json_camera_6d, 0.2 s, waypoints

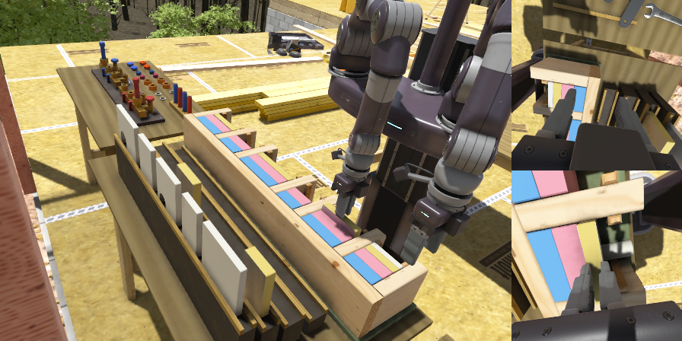R 246 112 1047, -10 83 55, 83 -23 50, 14. L 319 154 722, -11 83 54, -83 22 -51, 58. Base. Camera 841, 10 -83 -55
{"right": {"position": [0.246, 0.112, 1.047], "rotation": [-0.541, -0.511, 0.668, 0.835, -0.230, 0.501], "gripper": 0.014}, "left": {"position": [0.319, 0.154, 0.722], "rotation": [0.542, 0.511, -0.668, -0.833, 0.219, -0.508], "gripper": 0.058}, "base": [0.000, 0.000, 0.000]}

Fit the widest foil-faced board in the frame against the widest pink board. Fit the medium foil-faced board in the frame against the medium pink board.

{"right": {"position": [0.246, 0.112, 1.047], "rotation": [-0.542, -0.511, 0.668, 0.834, -0.230, 0.501], "gripper": 0.000}, "left": {"position": [0.319, 0.154, 0.722], "rotation": [0.542, 0.510, -0.668, -0.833, 0.219, -0.508], "gripper": 0.058}, "base": [0.000, 0.000, 0.000]}
